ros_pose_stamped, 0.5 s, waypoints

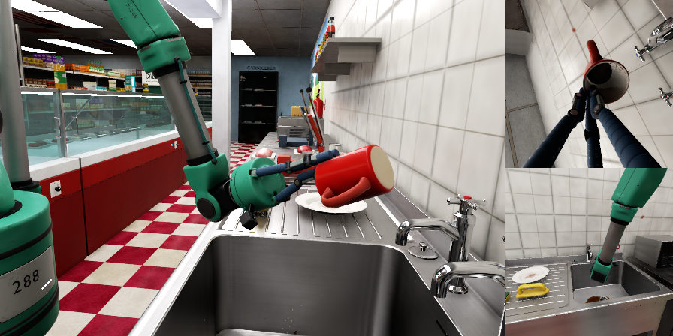R 718 15 269, 75 -51 43, 35 -24 -90, 8. Camera 658 -547 362, -12 97 -20, 99 12 2
pose: {position: {x: 0.7181, y: 0.0147, z: 0.2686}, orientation: {x: -0.250, y: 0.473, z: -0.748, w: 0.393}}
gripper: {position: 0.0080}

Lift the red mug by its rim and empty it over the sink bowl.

pose: {position: {x: 0.7160, y: 0.0242, z: 0.3494}, orientation: {x: -0.193, y: 0.331, z: -0.800, w: 0.462}}
gripper: {position: 0.0005}
